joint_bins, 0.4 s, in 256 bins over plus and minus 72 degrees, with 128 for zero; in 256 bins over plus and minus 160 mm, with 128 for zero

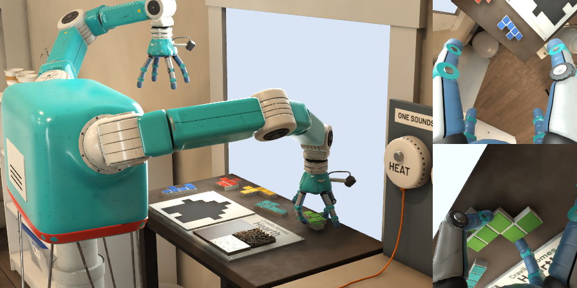R joints 95 31 -109 59 -64 64 41, 579 -164 25, 0 0 -100, -100 2 0, 44, tips 0 -28 122, 98 0 107, 0 29 122, -98 0 107. L joints 111 84 -77 112 -59 101 -35, 368 306 327, 0 0 -100, 0 -100 0, 126, tips 0 73 123, 73 0 123, 0 -73 123, -73 0 123. Torso joints 433. Base. Camera -405 -1605 699, 43 87 -26, 89 -45 -2

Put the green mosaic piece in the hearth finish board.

140 128 126 148 130 126 145 60 128 128 128 128 128 128 128 128 128 128 128 128 128 128 128 128 128 128 128 255 128 128 128 128 128 128 128 128 128 128 128 128 129 128 128 128
